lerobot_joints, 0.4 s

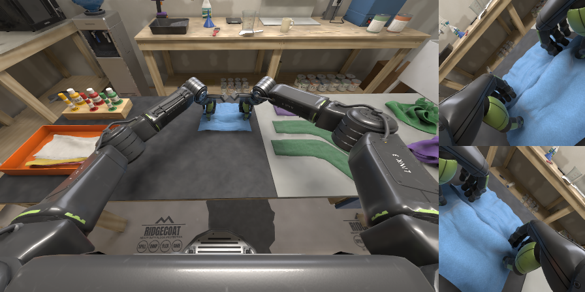R joints 81 24 -89 65 -116 53 -143, 664 -119 15, -3 2 -100, 98 20 -2, 26, tips 15 26 124, 21 65 125, 4 70 125, -13 62 122, -28 64 110. L joints 69 11 -64 58 43 -62 29, 673 42 15, 2 0 -100, -97 26 -2, 39, tips 14 -14 125, 21 -69 125, 4 -68 125, -13 -68 122, -28 -69 109. Torso joints 354. Base. Head 0 52. Camera 97 0 495, 61 0 -79, 0 -100 0
{"right_j1.pos": 81.2, "right_j2.pos": 24.4, "right_j3.pos": -89.2, "right_j4.pos": 64.6, "right_j5.pos": -115.6, "right_j6.pos": 52.9, "right_j7.pos": -143.4, "right_grip.pos": 27, "right_thumb_x.pos": 14.8, "right_thumb_y.pos": 26.2, "right_thumb_z.pos": 124.0, "right_index_x.pos": 21.0, "right_index_y.pos": 65.2, "right_index_z.pos": 125.0, "right_middle_x.pos": 3.9, "right_middle_y.pos": 69.8, "right_middle_z.pos": 125.3, "right_ring_x.pos": -12.6, "right_ring_y.pos": 62.0, "right_ring_z.pos": 121.7, "right_little_x.pos": -27.8, "right_little_y.pos": 64.1, "right_little_z.pos": 109.6, "left_j1.pos": 69.0, "left_j2.pos": 10.7, "left_j3.pos": -63.7, "left_j4.pos": 57.7, "left_j5.pos": 42.9, "left_j6.pos": -62.2, "left_j7.pos": 29.0, "left_grip.pos": 41, "left_thumb_x.pos": 14.5, "left_thumb_y.pos": -13.8, "left_thumb_z.pos": 124.7, "left_index_x.pos": 21.0, "left_index_y.pos": -68.8, "left_index_z.pos": 125.2, "left_middle_x.pos": 4.2, "left_middle_y.pos": -67.5, "left_middle_z.pos": 124.9, "left_ring_x.pos": -12.5, "left_ring_y.pos": -67.7, "left_ring_z.pos": 122.0, "left_little_x.pos": -28.0, "left_little_y.pos": -69.2, "left_little_z.pos": 109.0, "t1.pos": 353.5, "forward.pos": 0.0, "left.pos": 0.0, "turn_left.pos": 0.0, "pan.pos": 0.0, "tilt.pos": 52.1}

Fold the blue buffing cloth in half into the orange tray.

{"right_j1.pos": 81.1, "right_j2.pos": 24.3, "right_j3.pos": -89.2, "right_j4.pos": 64.4, "right_j5.pos": -115.4, "right_j6.pos": 53.0, "right_j7.pos": -143.5, "right_grip.pos": 26, "right_thumb_x.pos": 15.1, "right_thumb_y.pos": 26.8, "right_thumb_z.pos": 124.0, "right_index_x.pos": 21.0, "right_index_y.pos": 64.8, "right_index_z.pos": 124.8, "right_middle_x.pos": 3.9, "right_middle_y.pos": 67.7, "right_middle_z.pos": 124.9, "right_ring_x.pos": -12.6, "right_ring_y.pos": 61.9, "right_ring_z.pos": 121.7, "right_little_x.pos": -27.8, "right_little_y.pos": 64.0, "right_little_z.pos": 109.6, "left_j1.pos": 69.2, "left_j2.pos": 9.6, "left_j3.pos": -63.6, "left_j4.pos": 55.3, "left_j5.pos": 42.8, "left_j6.pos": -60.8, "left_j7.pos": 28.0, "left_grip.pos": 7, "left_thumb_x.pos": 16.4, "left_thumb_y.pos": -41.9, "left_thumb_z.pos": 119.5, "left_index_x.pos": 21.0, "left_index_y.pos": -59.1, "left_index_z.pos": 123.6, "left_middle_x.pos": 4.2, "left_middle_y.pos": -63.2, "left_middle_z.pos": 123.9, "left_ring_x.pos": -12.5, "left_ring_y.pos": -63.8, "left_ring_z.pos": 122.1, "left_little_x.pos": -27.0, "left_little_y.pos": -66.0, "left_little_z.pos": 109.0, "t1.pos": 353.4, "forward.pos": 0.1, "left.pos": 0.0, "turn_left.pos": 0.0, "pan.pos": 0.1, "tilt.pos": 52.1}
